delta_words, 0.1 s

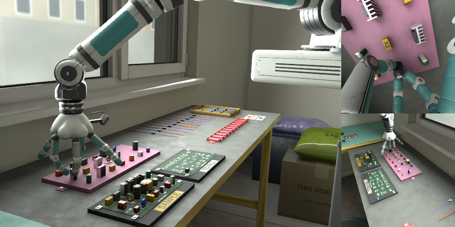R -247 316 867, 0 100 0, -18 0 -98, 23, tips 0 -19 146, 112 -36 129, 11 16 147, -11 16 147, -112 -36 129. Camera 348, 1 18 98, 100 -3 0

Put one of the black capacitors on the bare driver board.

R right 0 close 9t500503500i501500501m497496500r503496500l499500501
